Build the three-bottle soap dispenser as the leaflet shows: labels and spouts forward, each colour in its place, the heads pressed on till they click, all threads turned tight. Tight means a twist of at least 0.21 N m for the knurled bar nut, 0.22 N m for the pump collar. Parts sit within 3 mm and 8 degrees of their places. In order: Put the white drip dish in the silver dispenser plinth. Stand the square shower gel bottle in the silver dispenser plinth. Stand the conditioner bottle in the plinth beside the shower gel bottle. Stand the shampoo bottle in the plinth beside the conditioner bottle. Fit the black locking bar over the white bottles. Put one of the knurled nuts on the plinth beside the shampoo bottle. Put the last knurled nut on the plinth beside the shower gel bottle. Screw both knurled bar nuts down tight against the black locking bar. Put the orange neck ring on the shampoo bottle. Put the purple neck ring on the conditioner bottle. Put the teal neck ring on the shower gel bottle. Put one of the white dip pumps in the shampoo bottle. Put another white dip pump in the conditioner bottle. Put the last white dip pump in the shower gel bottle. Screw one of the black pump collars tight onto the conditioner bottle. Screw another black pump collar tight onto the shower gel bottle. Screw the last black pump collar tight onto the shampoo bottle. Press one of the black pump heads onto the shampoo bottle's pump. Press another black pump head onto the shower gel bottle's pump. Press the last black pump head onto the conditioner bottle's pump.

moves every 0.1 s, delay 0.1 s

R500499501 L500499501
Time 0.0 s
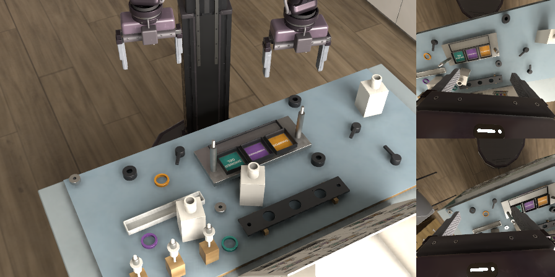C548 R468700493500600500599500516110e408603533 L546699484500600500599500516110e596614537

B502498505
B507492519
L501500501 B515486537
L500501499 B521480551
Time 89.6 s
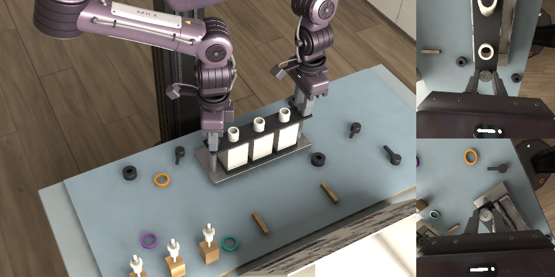C548 R502736464500600500526500597027e433640464 L557736491500600499481501598027e597623538

R499500501500554500500 L500500502500555499500
R499500501500554500500e499507499 L500500502501554500500
R499500501500542500511 L500500502501541500511
R499500501500520500500 L500499502500519499500
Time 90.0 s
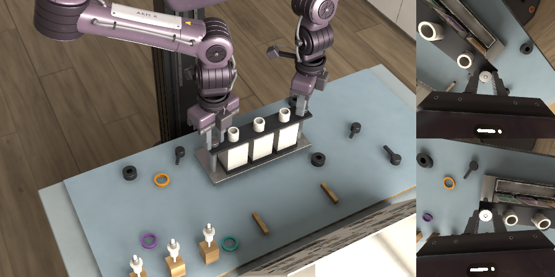C548 R502736464500600500588500548027e433642464 L557736491500600499558501581027e595620538

L500499501500505499500
L500499501
hold
hold
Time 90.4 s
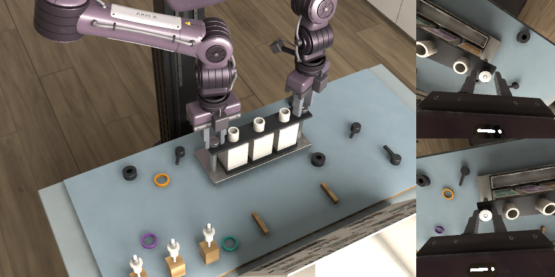C548 R502736464500600500592500539027e433642464 L557736491501600499566500575038e594620537

hold
hold
R500499501500488500500 L500500501500488500500
R500499501500466500500 L500500501500466500500
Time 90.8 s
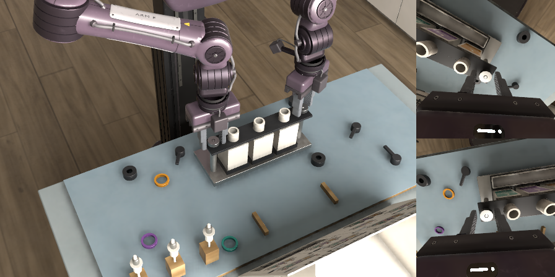C548 R502736464500600500591500542038e432642464 L557736491501600500564500577038e595621537

R501499501500451500500e505492500 L500500501500451501500
R501499502500446500500 L500499501499446501500
R500499502500446500500e506490501 L501499501499446500500
R500499501500446499500 L500500502500446500500
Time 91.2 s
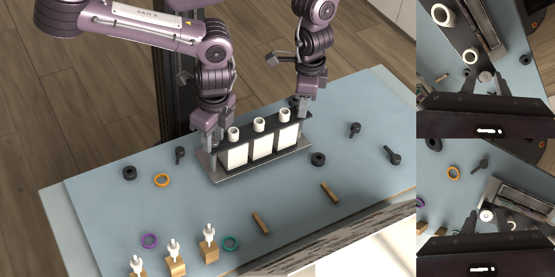C548 R502736464500600501540500592038e434638464 L557736491500600500496500600038e599626538

R500499501500446499500 L499499501500446500500
R499499501500445500500e506491501 L500499501500445500500
R500499501500446500500 L500500501500446500500
R500499501500446500500 L500500502500446500500
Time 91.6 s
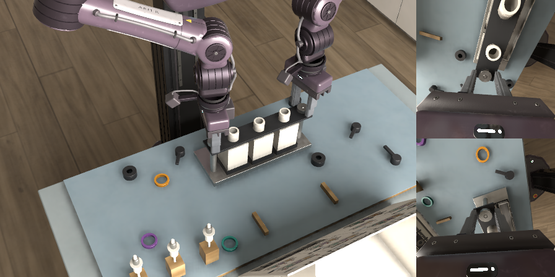C548 R502736464500600501459499591038e435634465 L557735491500600500424500565038e602633539

R500499502500446500500e506491501 L500499502500446500500
R500499502500446499500 L500499501499446500500
R500500501500446499500e506489502 L500500501499446500500
R499500501500446500500 L499500501500446500500e501508499
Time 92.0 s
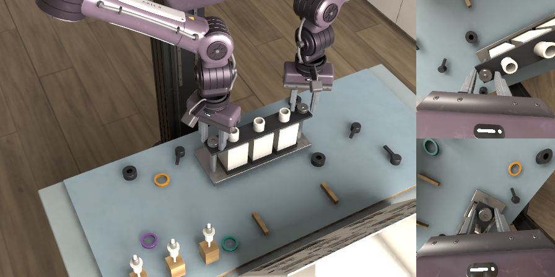C548 R502736464500600501405500532038e437630466 L557736491500600500401500488038e605638540

R500499501499445500500e503499500 L499499501500446500500e497499497
R500499501500445499500 L500499501500446500500
R499499501500446499500 L499499501500446500500e500502499
R499499501500446500500e501501499 L499500502500445500500e498497499
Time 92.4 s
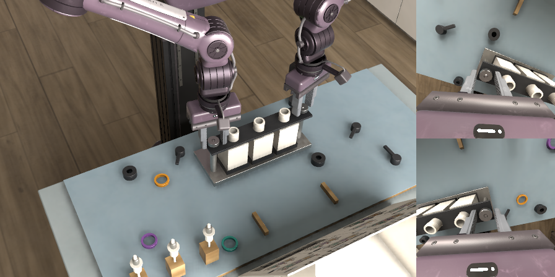C548 R502736464500600501413500452038e438628466 L557735491500600500442500419038e605639539

R500499501500446500500 L500500502500446500500
R500500501500446500500e500505498 L500500501500446500500e499500499
R500499501500446500500 L500499501500446500500e498498498
R499500501500446500500e503499500 L500499501500446500500
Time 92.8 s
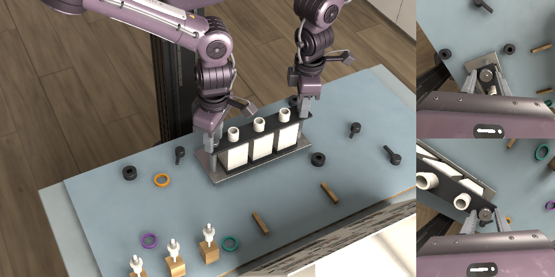C548 R502736464500600500476500403038e438629466 L557736491500600500521500402038e605638539

R500499501500446499500e500503499 L500500501499445500500e499500499
R500499502500446499500 L500500502500446500500
R500499501500446500500e502501500 L499498501500446500500e498497497
R500500501500446500500 L500500501500445500500e497496498
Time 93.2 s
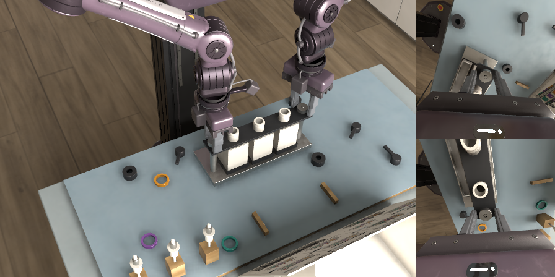C548 R502736464500600500556500417038e437629466 L557736491500600500586500449038e605638539

R500499501500446500500 L500499501500446500500
R500499501500446500500 L500499501499446500500
R500499501500458500500 L500499501499458500500
R500499501500480500500 L500500502500480500500
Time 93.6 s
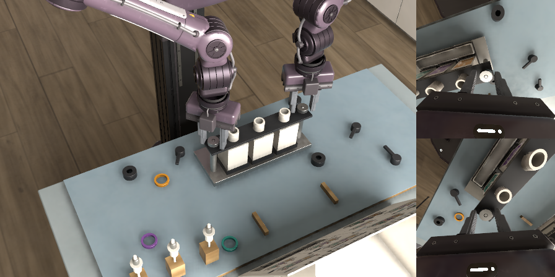C548 R502736464500600500598500482038e439626467 L557736491501600500596499527038e605641540

hold
hold
hold
hold
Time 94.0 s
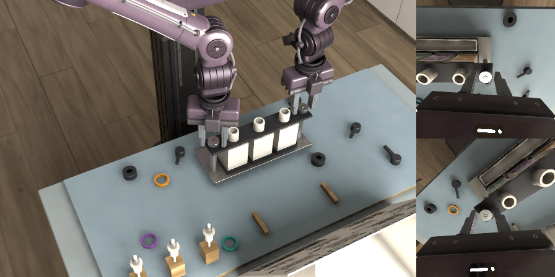C548 R502736464500600500600500492038e439626467 L557736491501600500593499536038e606642540

R500499501500500500478 L500499501500500500478
hold
hold
R499500502
hold
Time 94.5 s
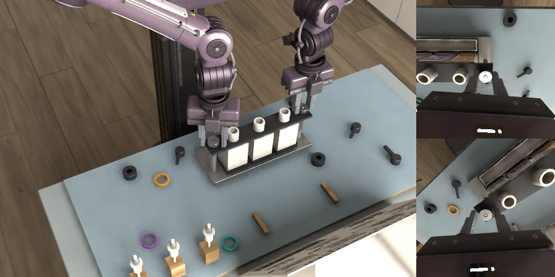C548 R502736464500600500600500492031e439626467 L557736491501600500593499536027e605642539

hold
R499499501
hold
R499499501500504500500 L500499501500504500500
R499499501500523500500 L500499501500523500500e498493499
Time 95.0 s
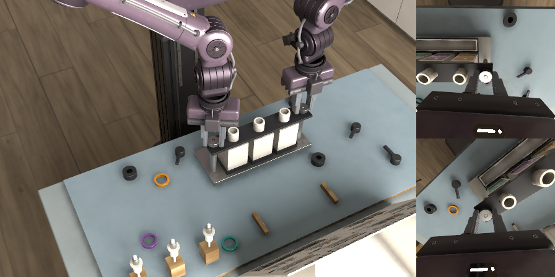C548 R502736464500600500599500490027e439626467 L557736491501600500594499534027e605642539

R499499501500543500500 L500499501500544500500
R499500501500552500500 L500499501500553500500e496489498
R499500501500554501500 L499499501500554500500
R499500501500555501500 L499499501500554500500e495489498
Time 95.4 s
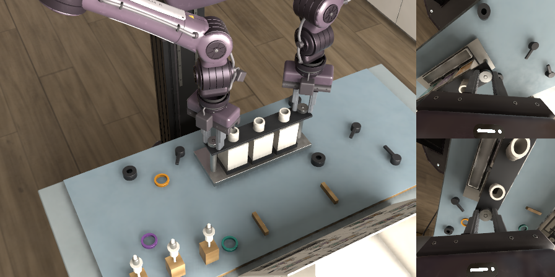C548 R502736464500600500567500426027e437630466 L557736491501600500593499463027e604637539

R499499501500555500500 L499499501500555500500
R499499501500554500500 L499499501500555500500e494488498
R499500501500554500500 L499499501500554500500
R499500501500554500500 L499499501501554500500
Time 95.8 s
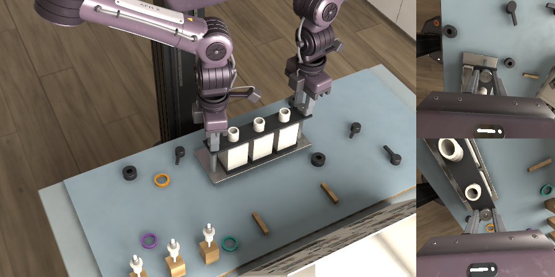C548 R502736464500600500491500400027e434635465 L557736491500600499535499406027e602632539

R499500501500554501500e501507498 L499499501501554499500e492488496
R499500501500554501500 L499499502500554500500
R499500501500555500500 L499500502500554500500e491487497
R499500501500555500500 L499500502500554500500
